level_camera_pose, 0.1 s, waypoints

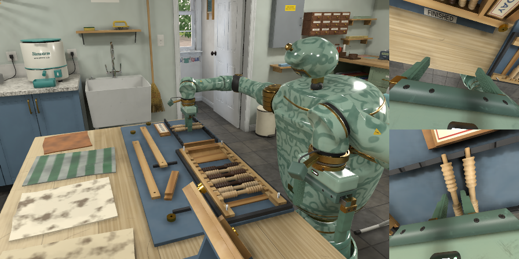R -37 509 1320, 0 100 1, -33 -1 94, 30. L 245 380 477, 0 100 1, -33 0 95, 110. Base. Camera 1420, 0 37 93, 100 1 0
R491627580500600501467499594030 L561595369500600501467500595110 B500500500

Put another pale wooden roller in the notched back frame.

R491627580500600500467500594000 L561595369500600500467500595110 B500501500
